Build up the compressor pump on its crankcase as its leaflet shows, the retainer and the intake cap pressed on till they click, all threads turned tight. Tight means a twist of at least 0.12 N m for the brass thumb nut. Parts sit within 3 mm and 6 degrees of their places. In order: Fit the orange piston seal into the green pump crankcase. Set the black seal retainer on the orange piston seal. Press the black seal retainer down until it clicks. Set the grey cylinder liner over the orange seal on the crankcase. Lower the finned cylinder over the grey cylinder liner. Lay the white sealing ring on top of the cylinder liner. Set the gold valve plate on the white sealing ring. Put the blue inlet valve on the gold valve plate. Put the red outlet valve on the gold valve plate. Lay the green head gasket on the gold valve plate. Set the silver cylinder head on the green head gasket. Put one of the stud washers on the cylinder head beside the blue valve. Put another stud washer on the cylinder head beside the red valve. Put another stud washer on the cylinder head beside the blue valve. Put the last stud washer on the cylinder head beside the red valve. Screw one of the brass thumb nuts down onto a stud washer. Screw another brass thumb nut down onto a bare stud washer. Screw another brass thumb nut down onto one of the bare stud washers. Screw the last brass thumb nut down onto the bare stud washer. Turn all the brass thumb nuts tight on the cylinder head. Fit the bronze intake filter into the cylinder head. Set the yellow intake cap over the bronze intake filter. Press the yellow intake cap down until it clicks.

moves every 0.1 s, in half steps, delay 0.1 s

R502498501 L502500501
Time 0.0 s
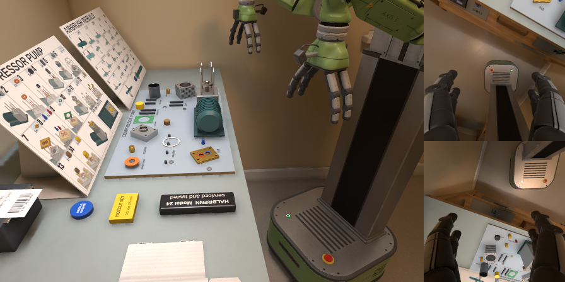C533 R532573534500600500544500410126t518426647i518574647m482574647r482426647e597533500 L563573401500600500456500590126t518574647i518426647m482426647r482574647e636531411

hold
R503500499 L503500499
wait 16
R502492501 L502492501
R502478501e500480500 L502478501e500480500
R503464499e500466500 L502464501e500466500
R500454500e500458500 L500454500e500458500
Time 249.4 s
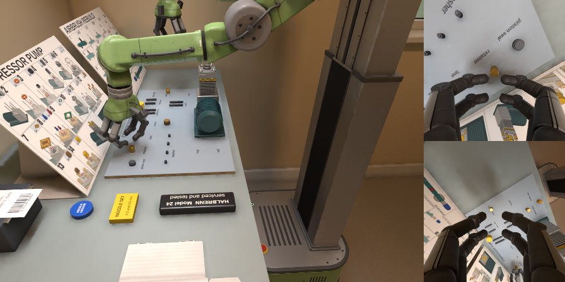C533 R461567523500600500589500455026t518479647i518521647m482521647r482479647e536522517 L438611417491599507440500420018t518517630i518483631m482483631r482517631e520531414

L503514499
L503508499
L503504499
hold
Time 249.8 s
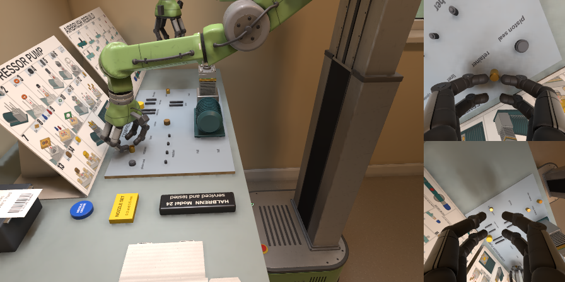C533 R461567523500600500589500455026t518479647i518521647m482521647r482479647e536522517 L438613417490599507440500420018t518517630i518483631m482483631r482517631e519531414

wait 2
Lt500495500i500505500m500505500r500495500
hold
Li500505500m500505500r500495500
Lt500497501i500505500m500505500r500495500
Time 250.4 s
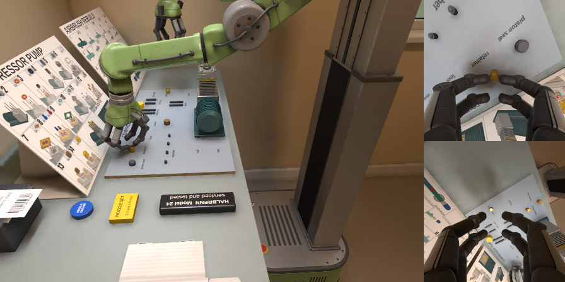C533 R461567523500600500589500455026t518479647i518521647m482521647r482479647e536522517 L438613417490599507440500420011t518513630i518486631m482487631r482513631e519531414

Lt500502500i500500499m500505500r500495500
Li500500499m500505500r500495500
Lm500505500r500495500
Lt500498499i500502499m500501499r500499499
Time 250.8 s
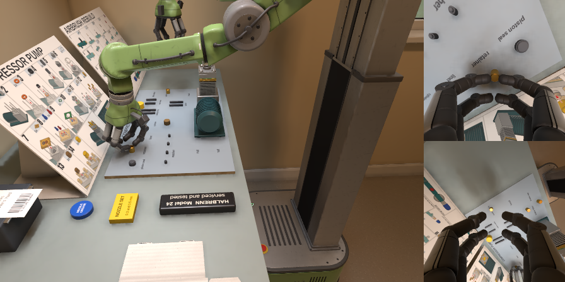C533 R461567523500600500589500455026t518479647i518521647m482521647r482479647e536522517 L439614417490599507440500420012t518515631i518487631m482492631r482508631e519531414

Lt500495499i500505498m500503498r500497498
Lt500494500i500505500m500503499r500497499
Lt500499499i500502499m500502499r500498499
Lt500497498i500506497m500505498r500495498
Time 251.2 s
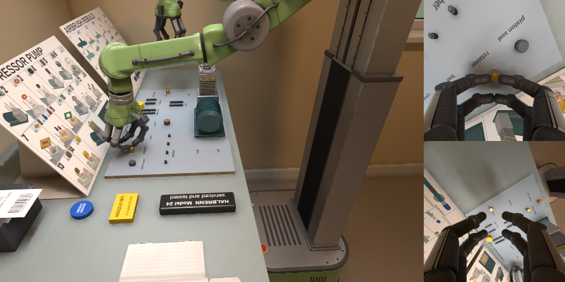C533 R461567523500600500589500455026t518479647i518521647m482521647r482479647e536522517 L438613417490599507440500420010t518513631i518487631m482494631r482507630e519531414

Lt500495496i500509494m500507495r500493495
Lt500495497i500508496m500507496r500493496
Lt500494497i500509495m500508496r500493496
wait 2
L504484502502498501500
L507468503502494501500
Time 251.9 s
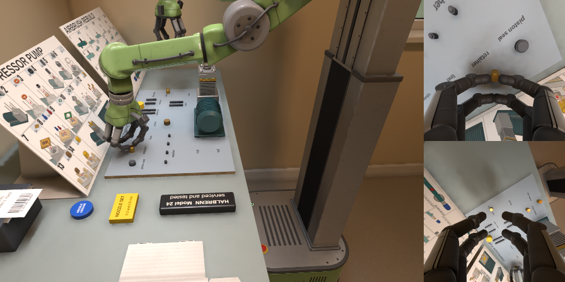C533 R461567523500600500589500455026t518479647i518521647m482521647r482479647e536522517 L438613417490599507440500420010t518513631i518487631m482495630r482506630e520531414

L526448515501474498500
L551434530500452494500
L572430545499428491500
L585432555499414491500
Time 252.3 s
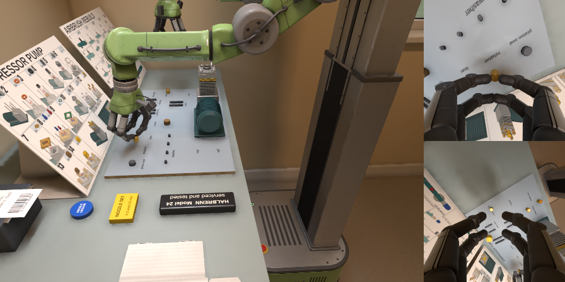C533 R460567523500600500589500455026t518479647i518521647m482521647r482479647e536522517 L445602421491599505460501408010t518513631i518487631m482495630r482506630e530535417

L593436558499406493500
L591436557499404493500
L591438557499404493500
L591438557498404495500
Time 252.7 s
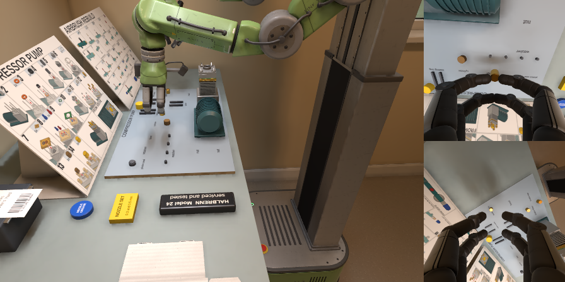C533 R461567523500600500589500455026t518479647i518521647m482521647r482479647e536522517 L464588433493600499526501403010t518513631i518487631m482495630r482506630e545538421

L593436558497404497500
L593436558497404497500
L593436558496404498500
L591438557496404500500
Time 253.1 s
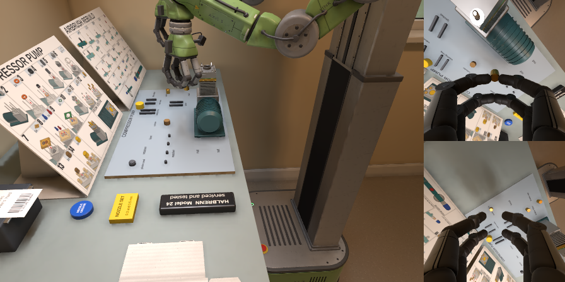C533 R461567523500600500589500455026t518479647i518521647m482521647r482479647e536522517 L483575445497600494581499442010t518513631i518487631m482495630r482506630e554536422

L586442553495410502500
L578448547495420502500
L559460535496440500500
L538476522497462501500
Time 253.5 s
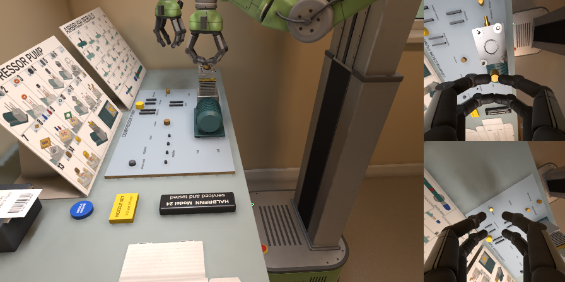C533 R461567523500600500589500455026t518479647i518521647m482521647r482479647e536522517 L499564455499599489600500498010t518513631i518487631m482495630r482506630e561524422

L518488510498482499500
L506496500
hold
L503500499
